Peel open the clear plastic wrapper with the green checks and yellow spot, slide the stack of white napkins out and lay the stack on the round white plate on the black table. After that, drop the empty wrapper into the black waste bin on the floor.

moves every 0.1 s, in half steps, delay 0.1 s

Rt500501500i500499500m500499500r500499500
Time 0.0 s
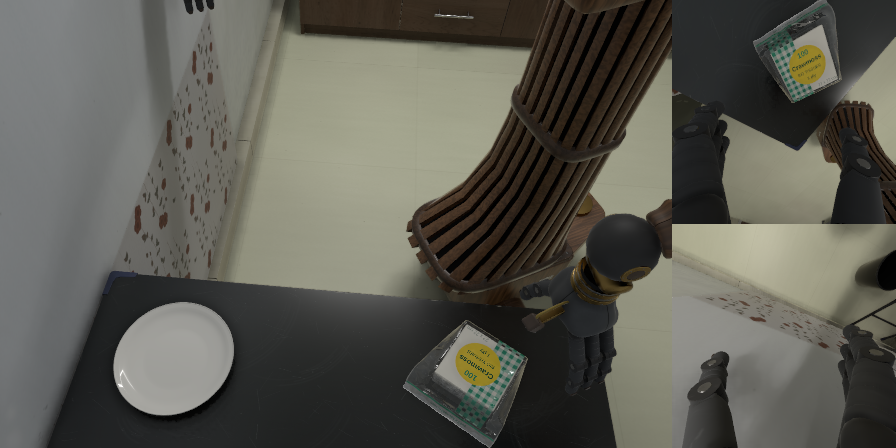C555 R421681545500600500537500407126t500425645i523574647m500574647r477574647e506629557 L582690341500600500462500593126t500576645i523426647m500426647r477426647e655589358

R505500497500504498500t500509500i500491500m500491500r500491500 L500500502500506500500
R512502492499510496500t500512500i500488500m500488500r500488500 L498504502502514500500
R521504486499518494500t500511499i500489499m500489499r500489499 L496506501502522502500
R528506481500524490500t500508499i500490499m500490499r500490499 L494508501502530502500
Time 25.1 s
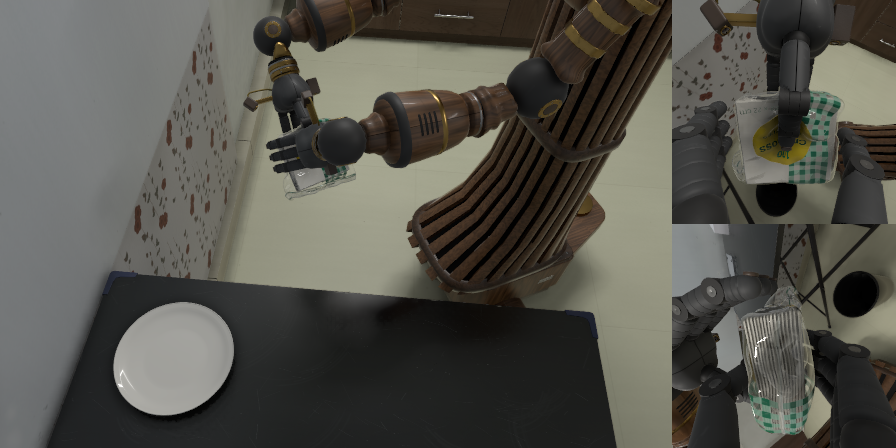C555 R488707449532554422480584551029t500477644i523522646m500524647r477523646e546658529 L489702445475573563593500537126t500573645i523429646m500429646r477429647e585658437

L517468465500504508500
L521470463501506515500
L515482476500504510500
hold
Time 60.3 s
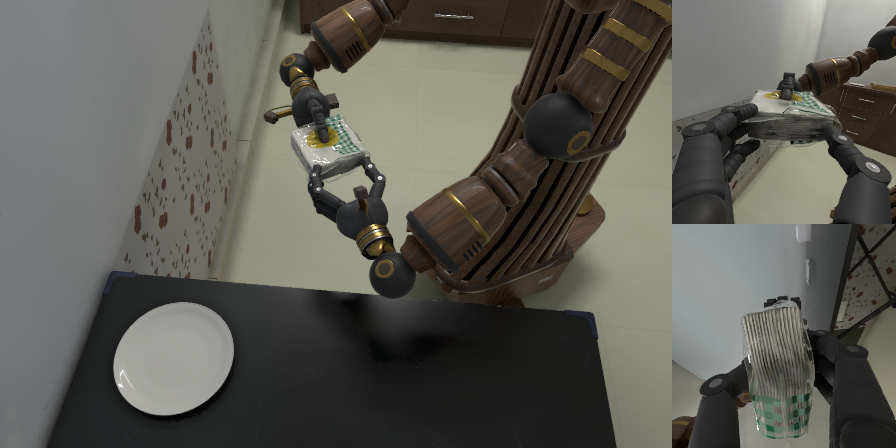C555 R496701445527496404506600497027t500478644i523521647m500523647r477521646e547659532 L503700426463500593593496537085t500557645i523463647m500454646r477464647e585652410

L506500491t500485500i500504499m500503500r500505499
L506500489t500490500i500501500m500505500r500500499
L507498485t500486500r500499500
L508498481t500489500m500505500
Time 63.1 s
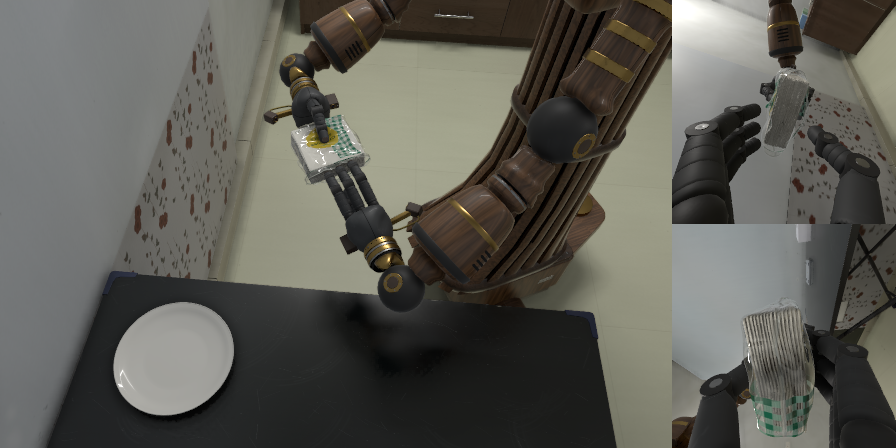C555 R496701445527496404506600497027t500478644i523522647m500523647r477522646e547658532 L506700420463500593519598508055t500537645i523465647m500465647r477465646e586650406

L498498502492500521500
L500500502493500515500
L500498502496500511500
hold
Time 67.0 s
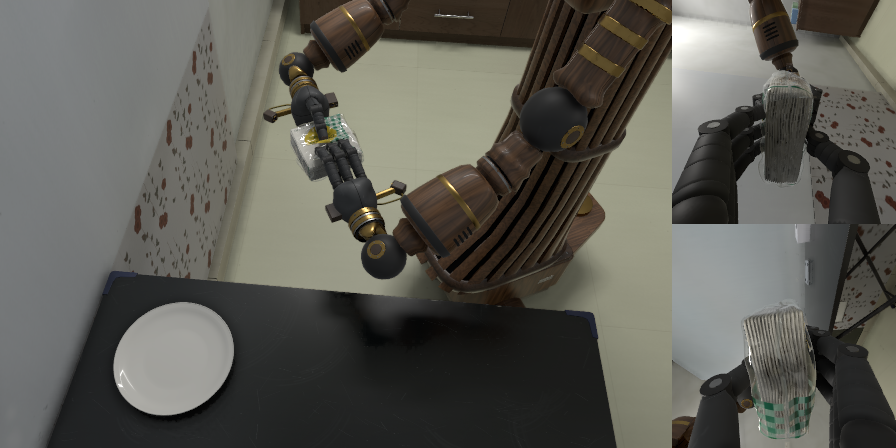C555 R496701446526496404506600498026t500479644i523521646m500523647r477522646e547659533 L500700435463500593503600501033t500526645i523476647m500476647r477476647e585654415

Lt500495499
Lt500493499i500504499m500504499r500504499
Lt500492498i500505499m500505499r500505499
hold
Rt500515495 Lt500491498i500506499m500506499r500506499
Rt500510497i500494498m500492498r500493498 Lt500485496i500509498m500509498r500509498
R503496494t500502500i500498500m500497499r500498500 Lt500481493i500512497m500512497r500511497
R500496498t500497501i500501500m500500499r500501500 Lt500481493
R500498500t500498501m500499500
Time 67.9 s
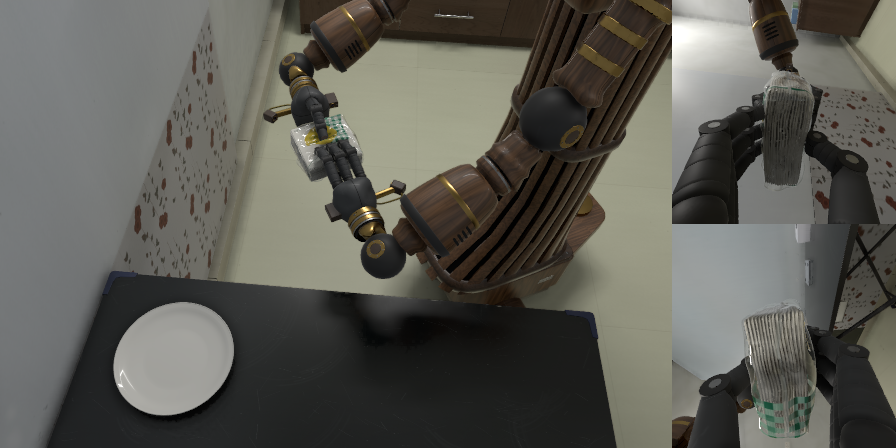C555 R496701446526496404506600498030t500476644i523523647m500524647r477524647e547659533 L500700436463500593503600501028t500523644i523478647m500477647r477478646e585654415

R500498502
R499498506m500498500 Lt500484494
R496498511t500505499i500496499m500497499r500496499
R495498513t500509498i500494499m500495499r500495499
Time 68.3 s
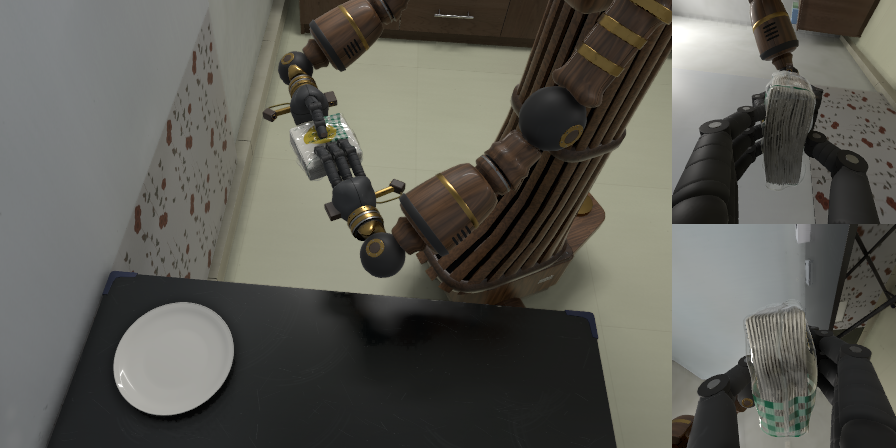C555 R495701447527496404506600497034t500473645i523525647m500525647r477525647e546659533 L499700436463500593503600501028t500522644i523478647m500477647r477478646e585654416

R495498515t500510497m500494498r500494498 Li500509497
R493498517 Lm500510497
R492498519r500494499
R492498519t500507498m500495499r500495499
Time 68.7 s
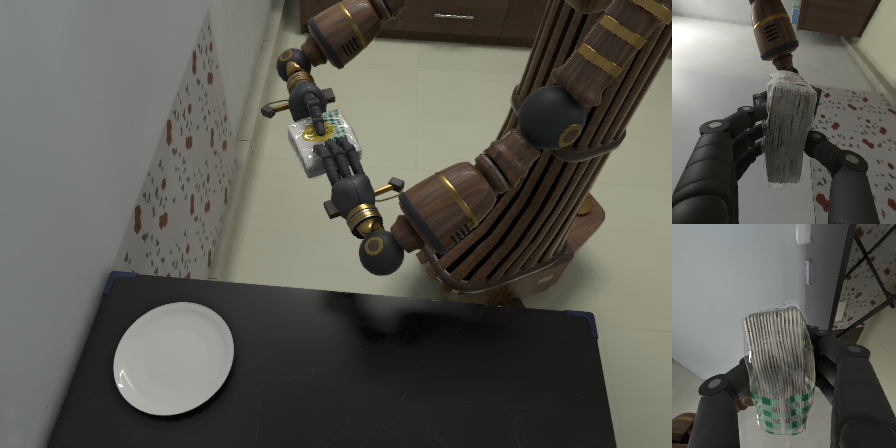C555 R494701449527496404506600497032t500475645i523524647m500525647r477525647e546659535 L499700437463500593503600502028t500523644i523478647m500477647r477478646e585654416

R495500517t500506498i500496499m500496499r500496499 Lt500484494
R495500513
R496500511t500505499m500496499r500496499
hold
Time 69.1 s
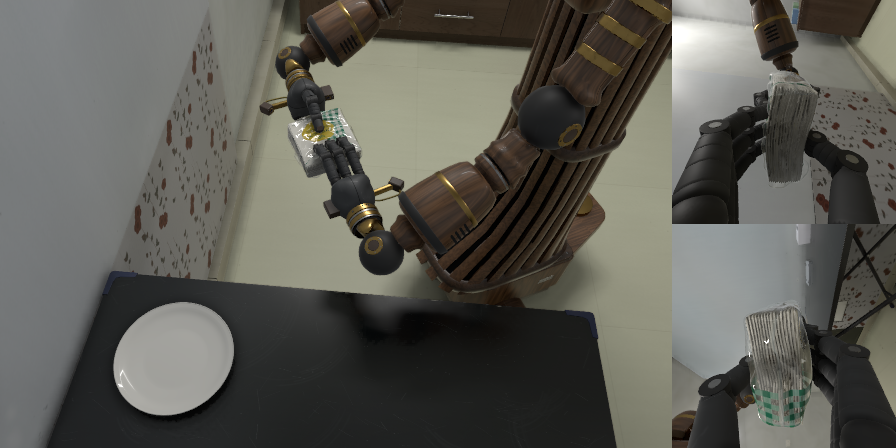C555 R494701451527496404506600497033t500474645i523524647m500525647r477525647e546659536 L499700437463500593503600502028t500523644i523478647m500477647r477478646e585654416

Rt500505499
L503500494
Rt500505499m500497499
Ri500497499
L500500500
Lt500484495
Ri500496499
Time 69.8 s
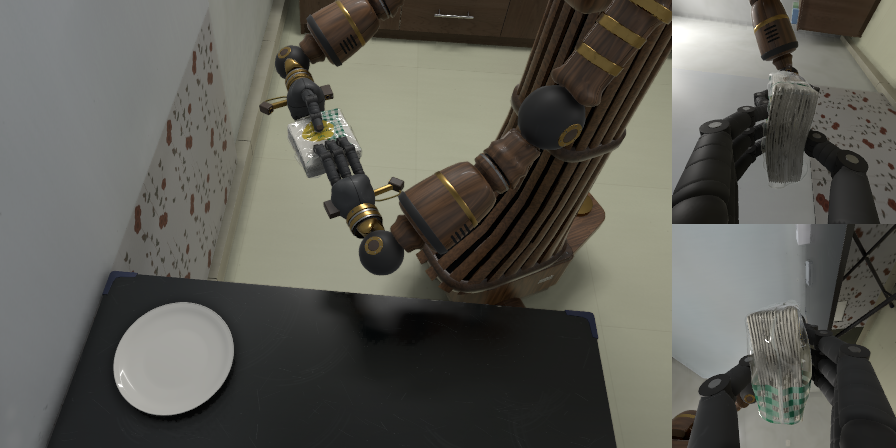C555 R493701452527496404506600497033t500474646i523524647m500525647r477525647e545659536 L499700438463500593503600502028t500523644i523478646m500477647r477478646e585654417

hold
L500500500
hold
hold
hold
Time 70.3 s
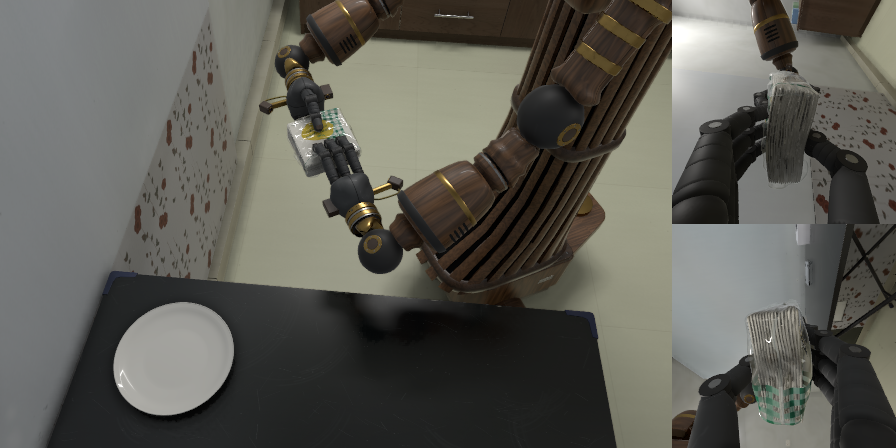C555 R493701452527496404506600497033t500474646i523524647m500525647r477525647e545659536 L498700438463500593503600502028t500523645i523479646m500477647r477478646e585654417

hold
Rt500509497i500494498m500495499r500494499 Lt500489498i500504500m500505500r500504500
Rt500515495i500491498m500492498r500491498 Lt500513505i500482504m500484504r500482504
Rt500520493i500488497m500489497r500488497 Lt500541503i500464503m500464503r500464503
L502498498t500547500i500459500m500460500r500460500
Rm500490497 Lt500540496i500468497m500469497r500469497
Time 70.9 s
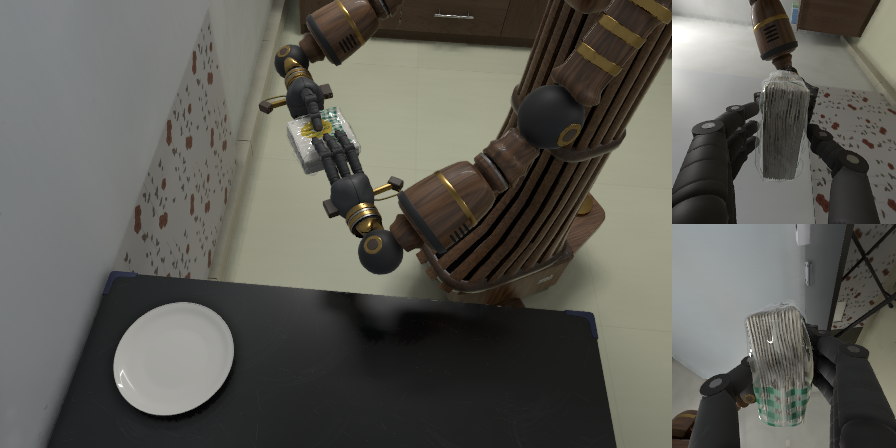C555 R493701452527496404506600497028t500477644i523522647m500523647r477523647e545659536 L499700438463500593503600501071t500543650i523455651m500455651r477455651e585654417

Rt500517494i500490497m500490497 Lt500521496i500480496m500479496r500480496
Rr500490497 Lt500512496i500489497r500488497
hold
Lt500505498
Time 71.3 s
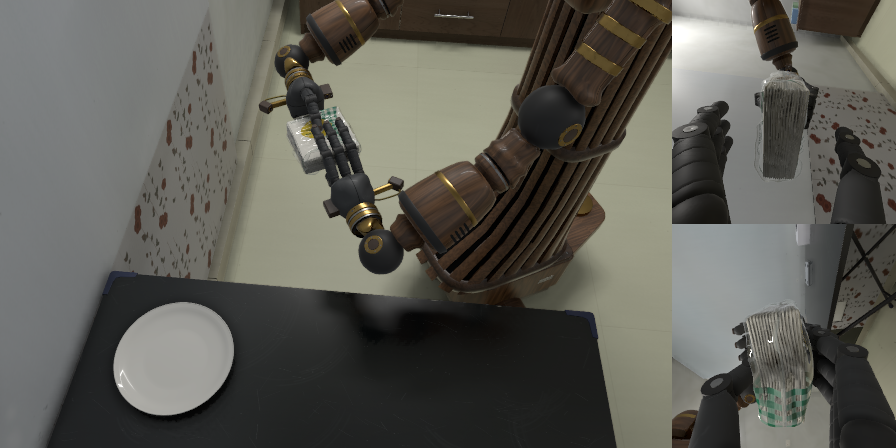C555 R493701452527496404506600497027t500478644i523522647m500523646r477522647e545659536 L499700438463500593503600501126t500573646i523428647m500428647r477428647e585654417

Rt500516494 Lt500502499r500499500
L503500496
L506500489
L508498481
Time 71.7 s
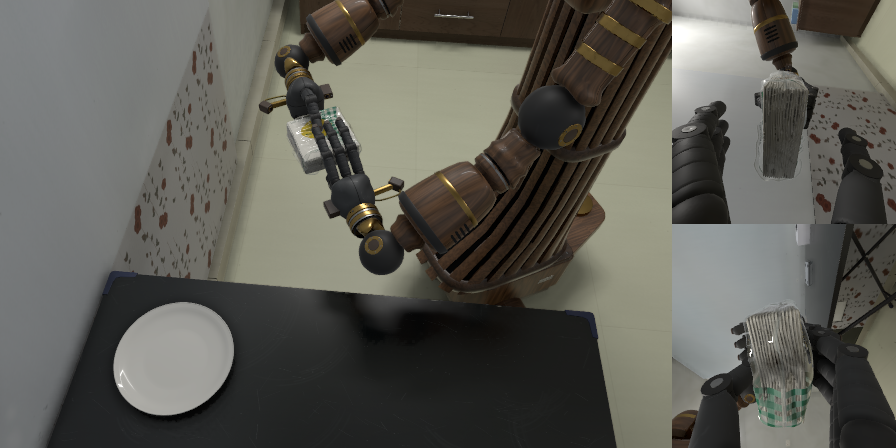C555 R493701452527496404506600497027t500478644i523522647m500523646r477522646e545659536 L499700437463500593503600501126t500575645i523428647m500427647r477427647e585654417

L509498477500500498500
L511498474499498494500
Rt500515494 L514498470500496490500
L514498470501494486500
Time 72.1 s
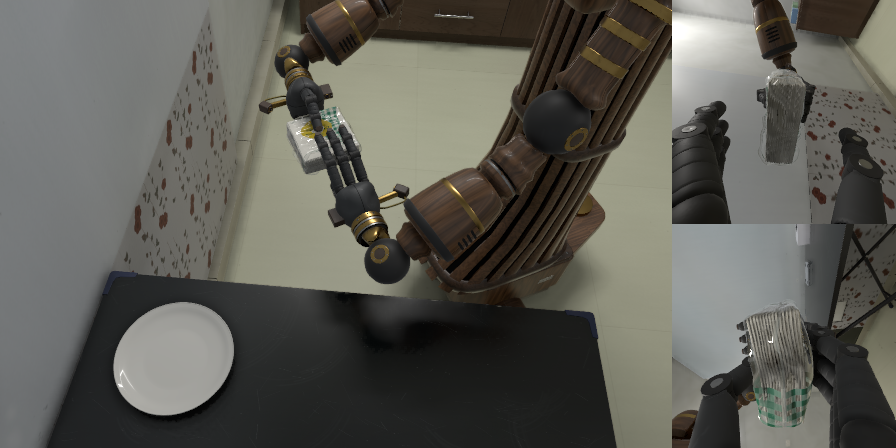C555 R493701452527496404506600497027t500478644i523522647m500523646r477522646e545659536 L501700432462501592507600501126t500575645i523428647m500427647r477427647e587654414

L514500470500494480500
L511498474501492476500
Rt500516494 L510496480501490472500
L507494485500490469500
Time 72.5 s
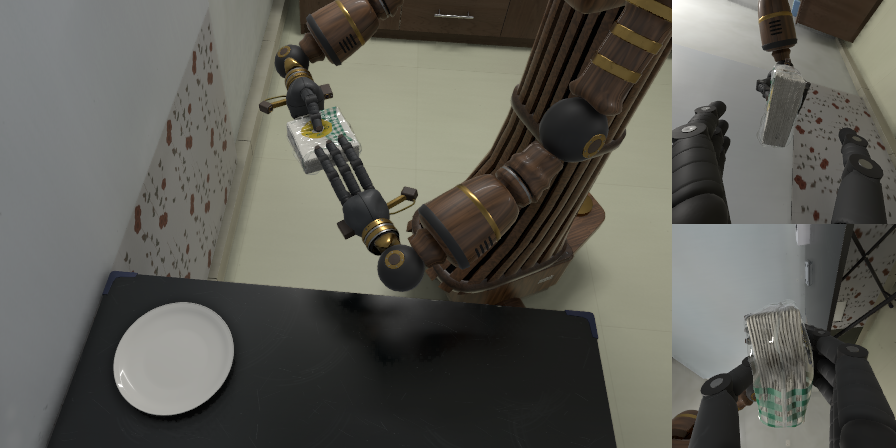C555 R493701452527496404506600497027t500478644i523522647m500523646r477522646e545659536 L504700426457507590523597503126t500575645i523428647m500427647r477427647e593656412

L506494489500490469500
L505494493501488472500
L503492494501488472500
L501490496502490470500
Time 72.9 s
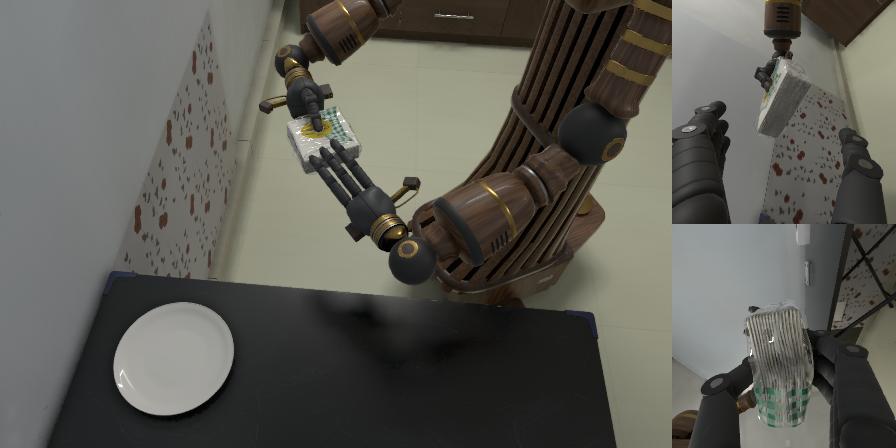C555 R493701452527496404506600497026t500478644i523522647m500523646r477522646e545659536 L505699423453518586544590506126t500575645i523428647m500427647r477427647e601659412

L500490498502490470500
L502492500500490469500
L502492500500490469500
L500490500499490471500
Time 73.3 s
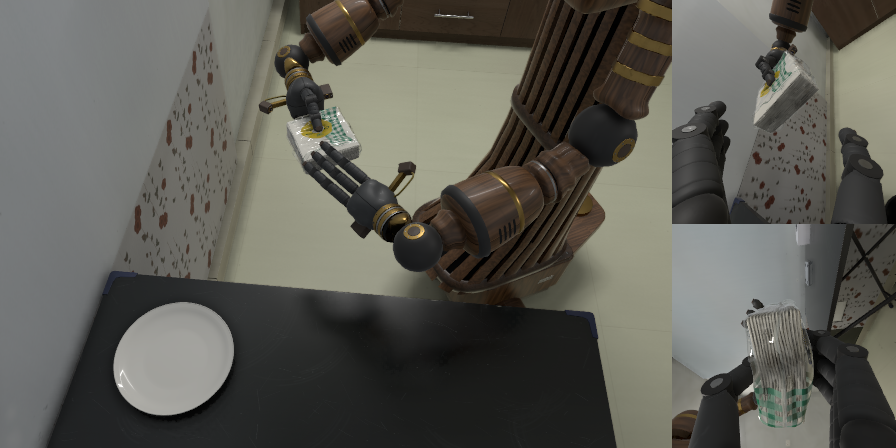C555 R493701452527496404506600497026t500478644i523522647m500523646r477522646e545659536 L505698423452529583563577510126t500575645i523428647m500427647r477427647e606660413

L500492502501490472500
L500492502502490470500
L500490502500490469500
L499490504500490469500
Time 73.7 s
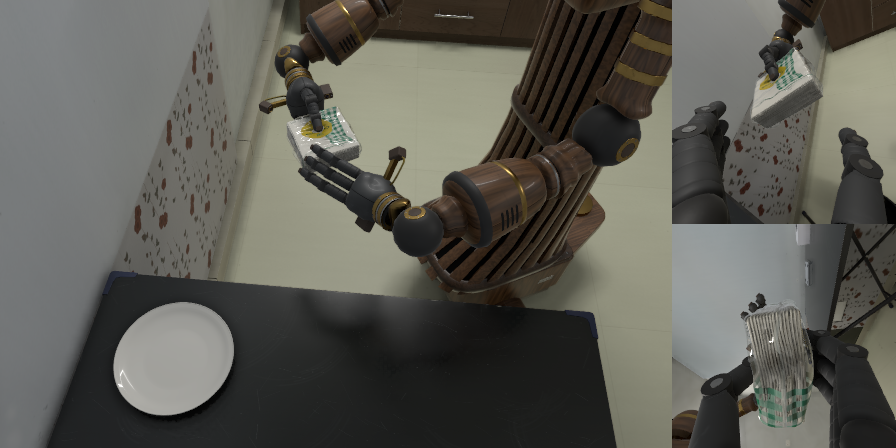C555 R493701452527496404506600497026t500478644i523522647m500523646r477522646e545659536 L505696423453539579578560516126t500575645i523428647m500427647r477427647e608661414

L499492504502490470500
L497494504502490470500
L497494504500490469500
L497496506499490471500
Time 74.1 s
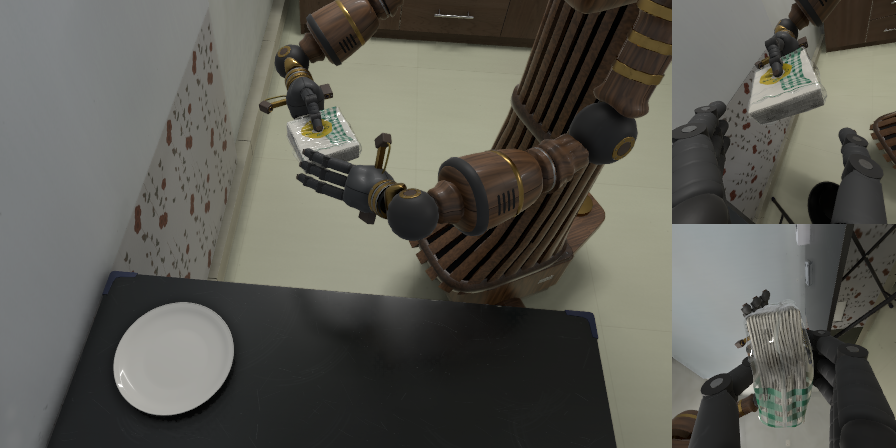C555 R493701452527496404506600497026t500478644i523522647m500523646r477522646e545659536 L504695423458549576588541523126t500575645i523428647m500427647r477427647e607661415

L497498507499490471500
L496498509500490469500
L495502513500490469500
L493506515500490469500
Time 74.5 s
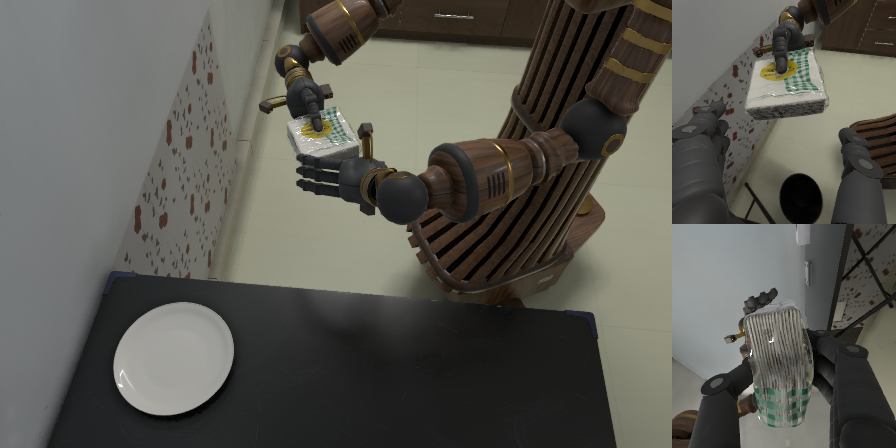C555 R493701452527496404506600497026t500478644i523522647m500523646r477522646e545659536 L504695425464558573593520530126t500575645i523428647m500427647r477427647e604661417

L493508517502490470500
L493508517501492476500
L495510517498496487500
L495510517499498496500
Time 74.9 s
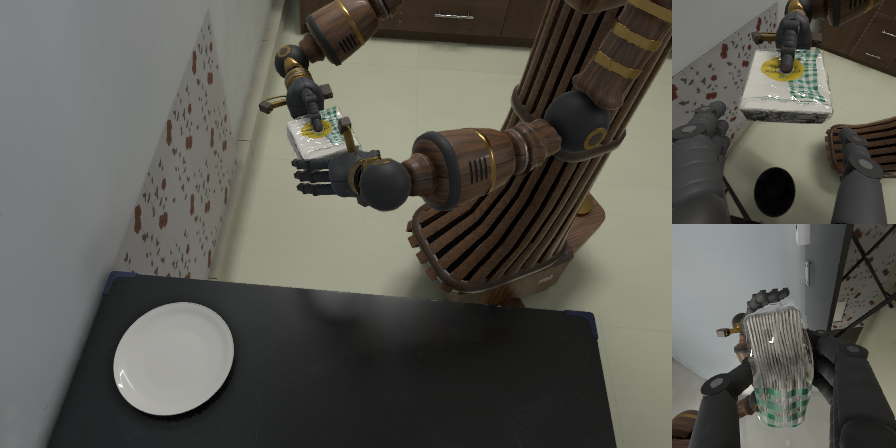C555 R493701452527496404506600497026t500478644i523522647m500523646r477522646e545659536 L502697429471564571593501537126t500575645i523428647m500427647r477427647e598660421

L494508519
L495504513
L499502506
L500500502
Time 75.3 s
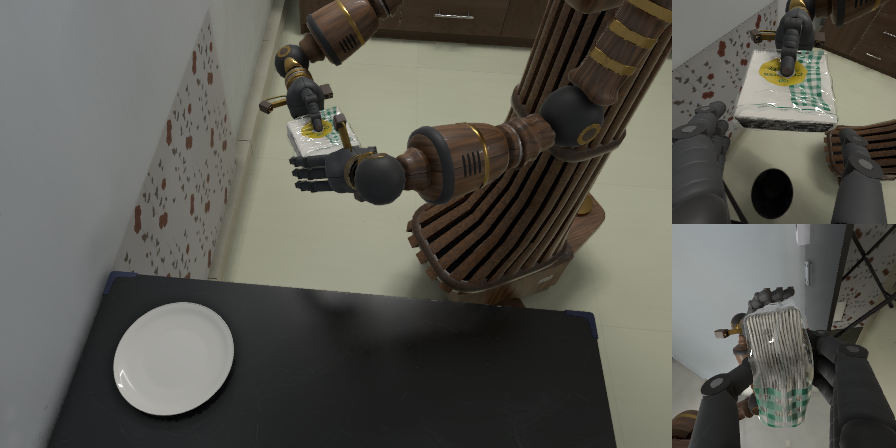C555 R493701452527496404506600497026t500478644i523522647m500523646r477522646e545659536 L501698432472564571593500537126t500575645i523428647m500427647r477427647e597661424

hold
hold
L499500506t500491500i500509500m500507500r500508500
L496502511t500488500i500512500m500511500r500512500
L495502515t500488500i500512500m500511500r500511500
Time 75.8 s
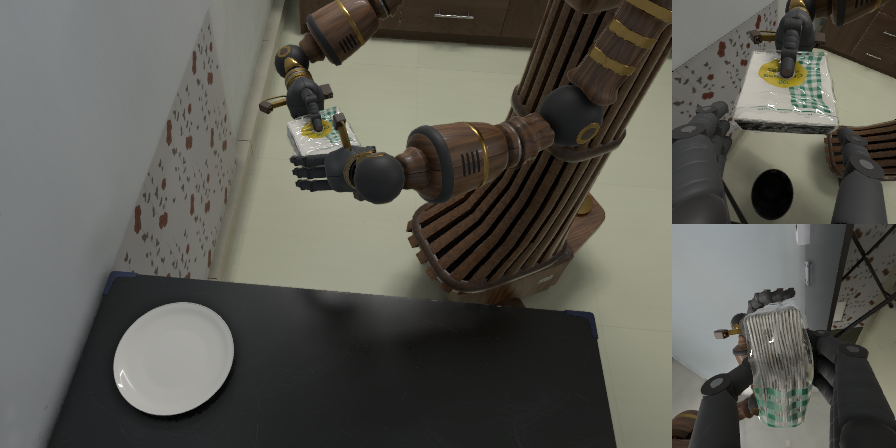C555 R493701452527496404506600497026t500478644i523522647m500523646r477522646e545659536 L501699433472564571593500537122t500571645i523433647m500431647r477432647e596661424

L495500517t500491499i500504499m500510499r500510499
L495500515t500493500i500504500m500503500r500504500
L495502513i500505500m500503500r500504500
L496502509t500500501i500504500
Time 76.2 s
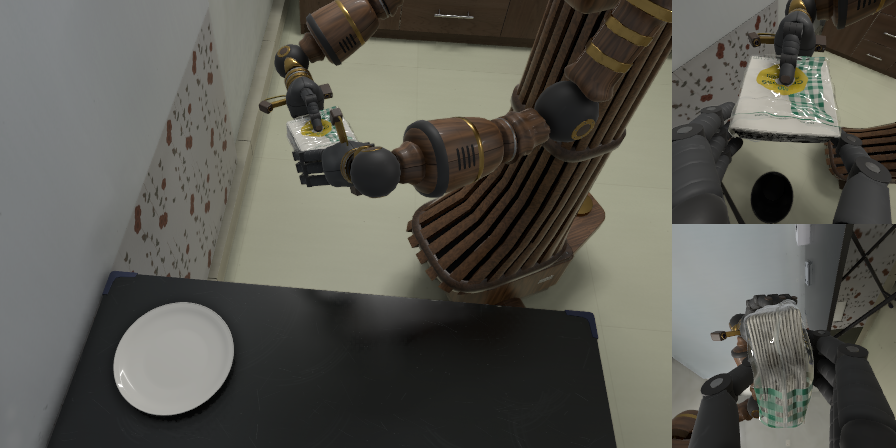C555 R493701452527496404506600497026t500478644i523522647m500523646r477522646e545659536 L499699436472564571593500537104t500561645i523440646m500440647r477442647e596661427

L497500506t500492502i500508501m500508501r500507501
L499498504t500483502i500512501m500513501r500511500
Lt500479501i500513501m500513500r500512500
Li500512501m500512501
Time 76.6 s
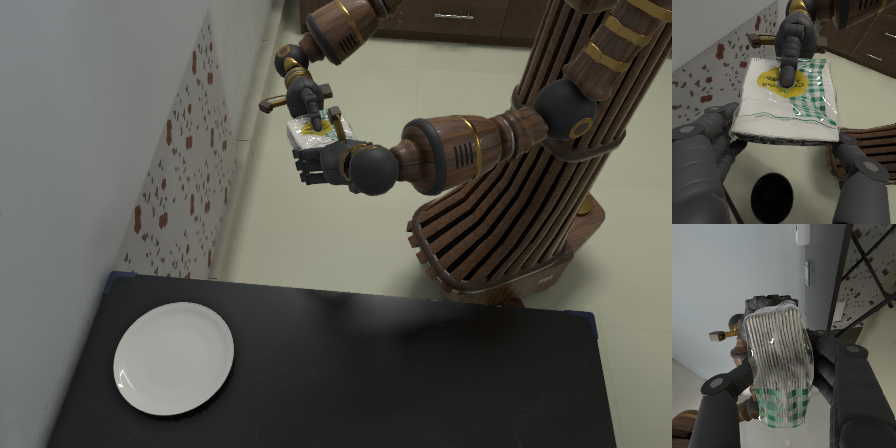C555 R493701453526496404506600497026t500478644i523522647m500523646r477522646e545659537 L499699437472564571593500537093t500556646i523446647m500445647r477452647e595661428

Lt500487500m500510500
Lt500492500i500508500m500508500r500501500
Ri500490497 Lt500495500i500507500
Lt500496500
Lt500496500m500507500
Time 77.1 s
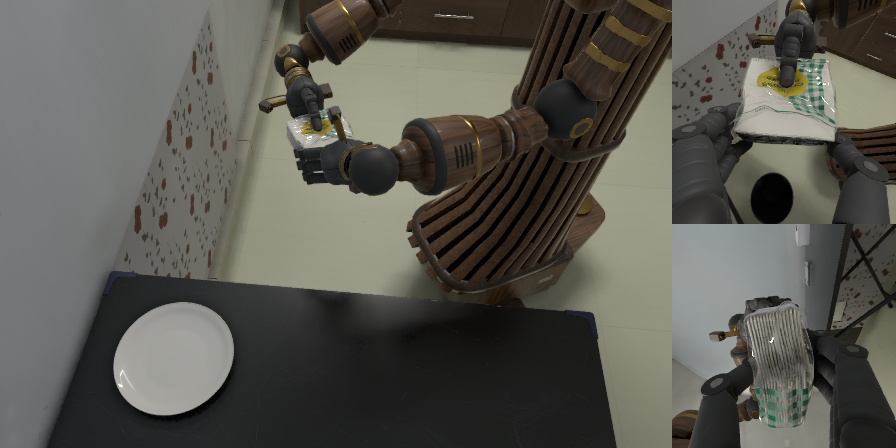C555 R493701453527496404506600497026t500478644i523521647m500523646r477522646e545659537 L499699437472564571593500537091t500556646i523448646m500447647r477455647e595661428

Lt500495500
Lt500495500i500506500m500506500
Lt500495500i500505500r500499500
Lt500496500m500505500
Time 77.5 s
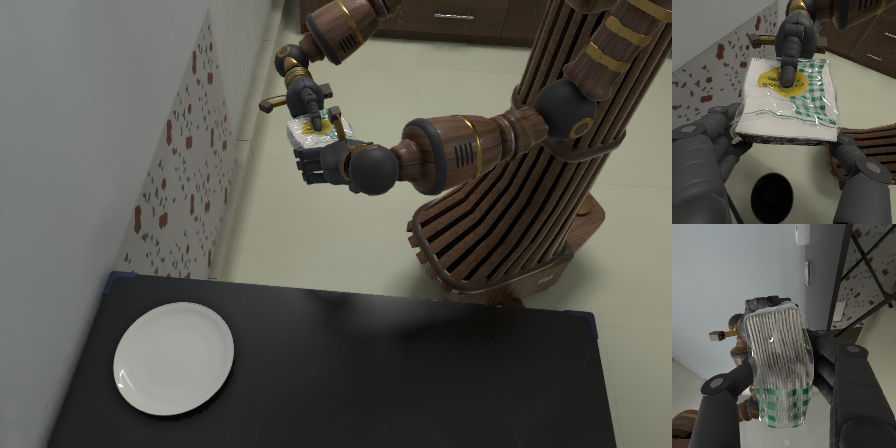C555 R493701453527496404506600497026t500478644i523521647m500523646r477522646e545659537 L499699437471564571593500537093t500558645i523448646m500447646r477455647e595661428

L499502504
L498502508
L498502512
L497504518t500495501
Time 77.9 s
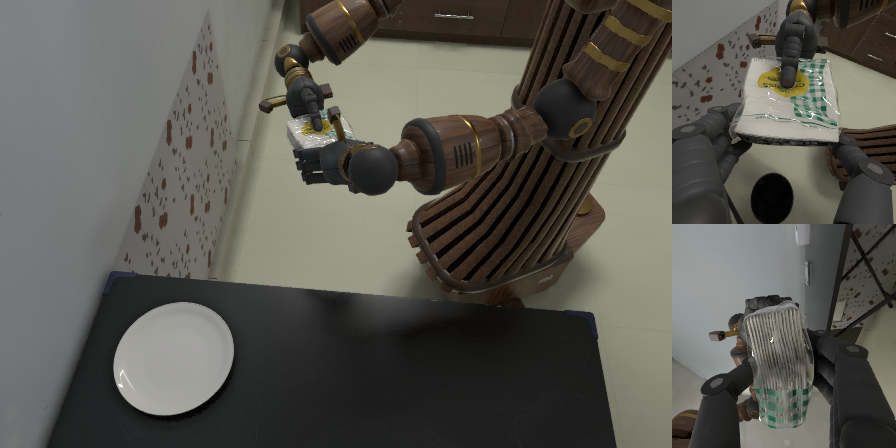C555 R493701453527496404506600497026t500478644i523521647m500523646r477522646e545659537 L498699437471564571593500537095t500560644i523448646m500447646r477454647e595661428

L494504521
Rt500516494 L493502523i500505501
L493502525
L493502527
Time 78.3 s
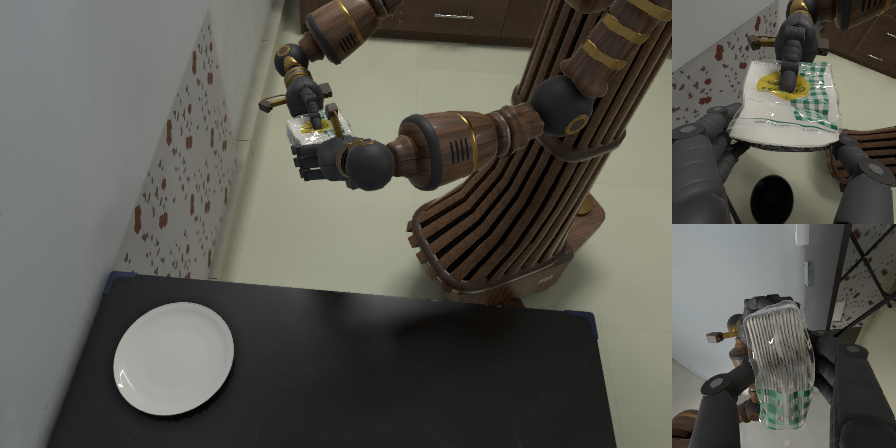C555 R493701453526496404506600498026t500479644i523521646m500523646r477522646e545659537 L497700440471565571593500537097t500561644i523448646m500446646r477453647e594661431

L492502529m500506501
L490502529
L493502527r500501500
L491500525
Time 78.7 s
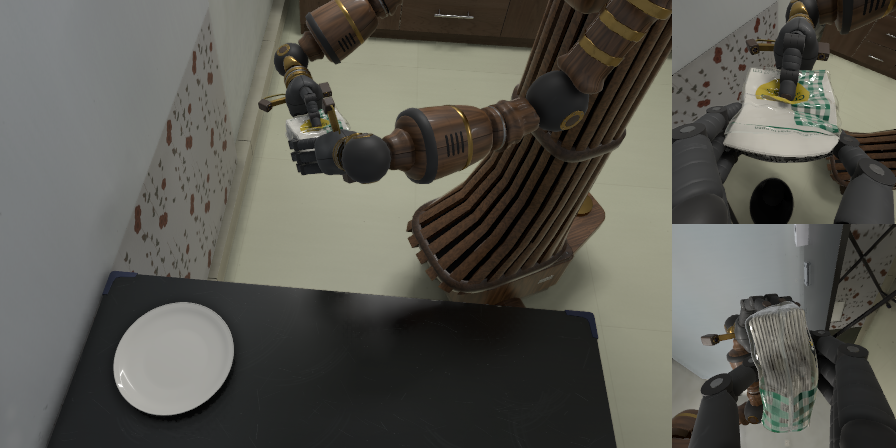C555 R492702454526496404506600498025t500480643i523521646m500523646r477523646e545659537 L496700444472565571593500537098t500562644i523447646m500446646r477452647e593661433

Rm500489497 L491502523
L493502523
R507494485 L494502519
Li500505500r500502500
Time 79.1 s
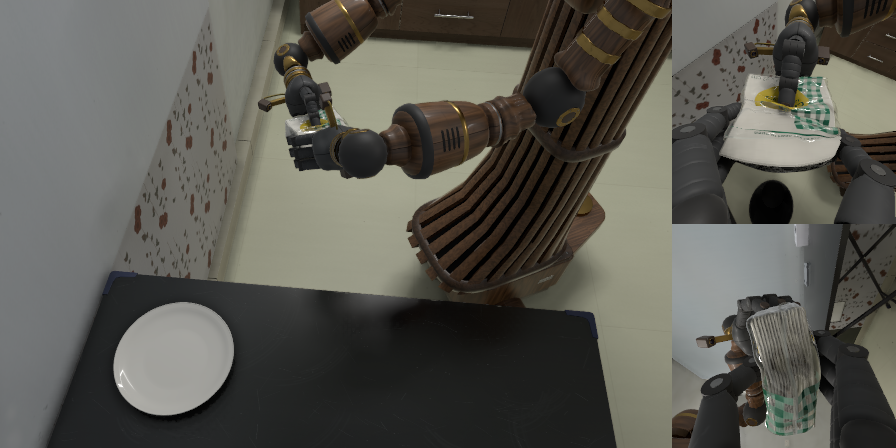C555 R492702454526496404505600498025t500481643i523521646m500524646r477524646e545659537 L495700446472565571593500537100t500563643i523447646m500446646r477451647e592661435

R507494485498500500500r500488497
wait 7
Lt500493502i500503501m500504501r500501501
Lt500499503i500495502m500496502r500493502
Lt500503503i500487501m500492501r500484501
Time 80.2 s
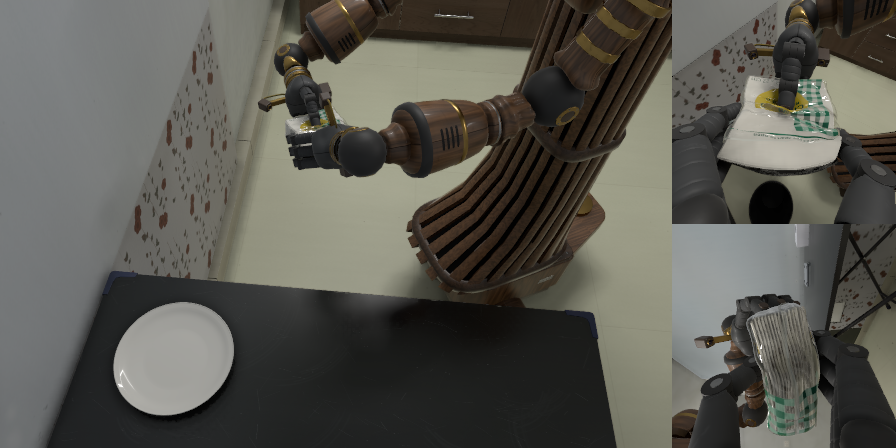C555 R492702454526496404505600498025t500481643i523522646m500524646r477524646e545659537 L495700446472565571593500537101t500564643i523447646m500445646r477449646e592661435

Lt500504502i500485500m500487500r500487500
Li500488499m500488499r500487499
Lt500499502m500491499r500493499
Lt500496503i500498500m500497500r500497500
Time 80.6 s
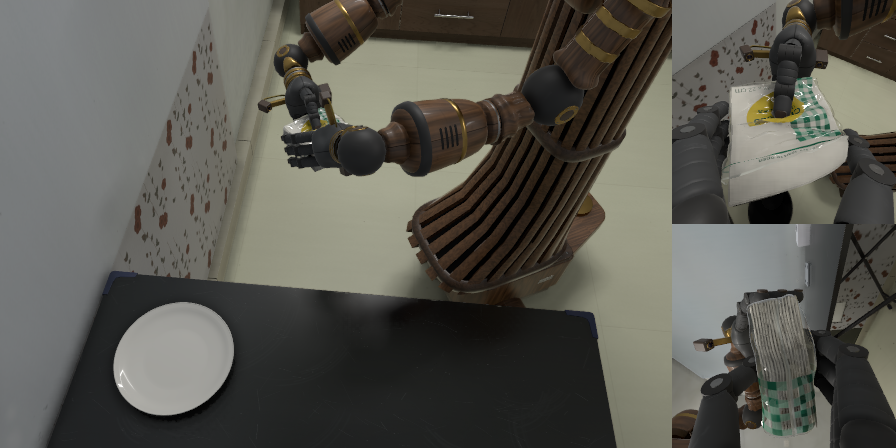C555 R492701453526496404505600497026t500480643i523522647m500523646r477523646e545659537 L495700447472564571593500536126t500577642i523430647m500430646r477430647e592661436

Lt500494503
Lt500491504r500501500
Lm500501500
Lt500490505
Lt500489505
Lt500489505
L498500500t500488504
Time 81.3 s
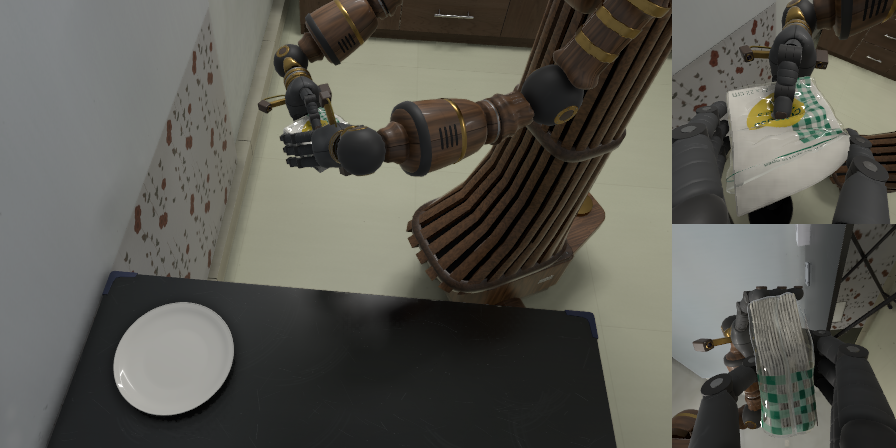C555 R492701453526496404505600497026t500480643i523522647m500523646r477523646e545658537 L495700448473564571593500536126t500576644i523430647m500430647r477430647e591661436

L498500498t500488504
L499500494t500488504
hold
L496500497t500489503
